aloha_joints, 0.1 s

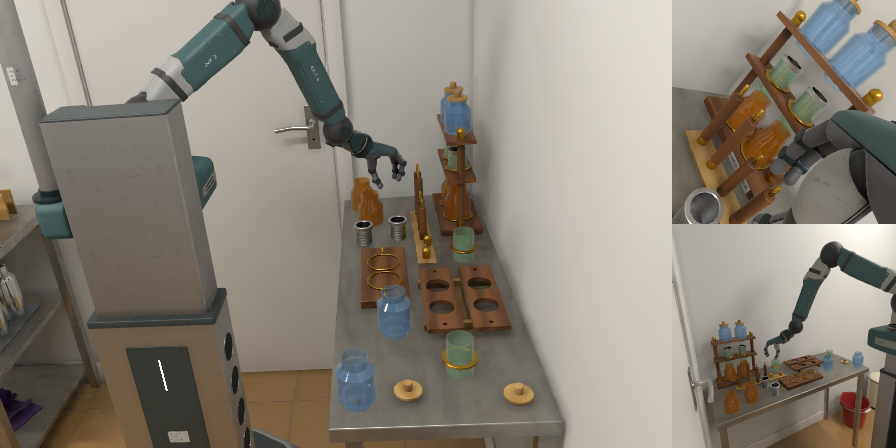R joints 56 50 108 -25 1, 410 -493 201, 11 -15 -98, 54 -82 19, 38, tips 15 20 125, 24 73 125, 6 74 125. Torso joints 781. Base. Camera -1188 -505 847, 90 9 -43, 6 -99 -9
[0.979, 0.864, 1.883, -0.442, 0.015, 0.40, 0.015, 0.020, 0.125, 0.024, 0.073, 0.125, 0.006, 0.074, 0.125, 0.781, 0.000, 0.000, 0.000]

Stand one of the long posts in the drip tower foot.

[0.947, 0.946, 1.599, -0.149, 0.009, 0.38, 0.016, 0.023, 0.124, 0.023, 0.071, 0.125, 0.006, 0.071, 0.124, 0.781, 0.000, 0.000, 0.001]
